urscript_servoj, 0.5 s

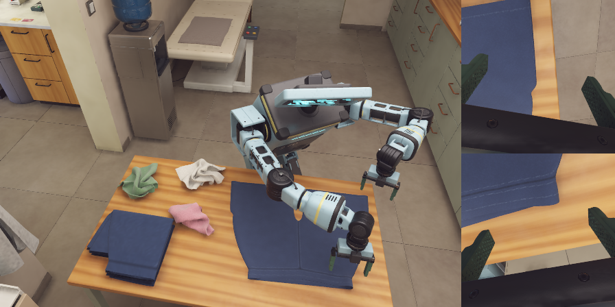R joints 126 10 -91 45 -100 86 70, 720 -151 894, 21 -13 -97, 55 83 1, 110. L joints 133 38 -92 109 -83 92 17, 491 160 924, 4 3 -100, 81 59 5, 110. Torso joints 332. Base. Camera 1096 -764 2033, -66 28 -69, 39 92 0
servoj([2.1940, 0.1679, -1.5945, 0.7904, -1.7539, 1.5086, 1.2145]) # right
rq_move(0) # right
servoj([2.3298, 0.6629, -1.6092, 1.8965, -1.4481, 1.6141, 0.2922]) # left
rq_move(0) # left
set_torso([0.332])
set_base([0.000, 0.000, 0.0000])

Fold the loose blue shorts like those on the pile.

servoj([2.1981, 0.1683, -1.5935, 0.7913, -1.7533, 1.5113, 1.2145]) # right
servoj([2.3280, 0.7079, -1.6582, 1.9938, -1.4345, 1.5558, 0.6026]) # left
set_torso([0.330])
